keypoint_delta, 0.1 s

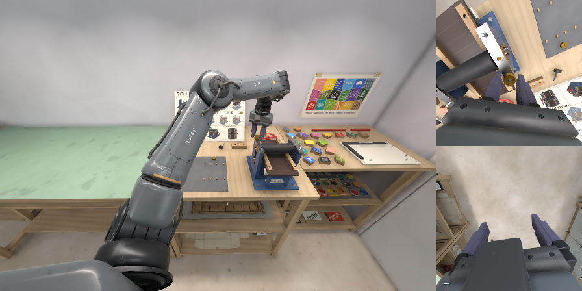R 298 342 -384, 0 100 0, 12 0 -99, 94. L 194 400 621, 0 100 0, -80 0 60, 32. Base. Head 83 36. Camera 602, 0 59 80, 100 0 0

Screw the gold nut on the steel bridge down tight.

L501500500507499486489499514 B500500500 E500500
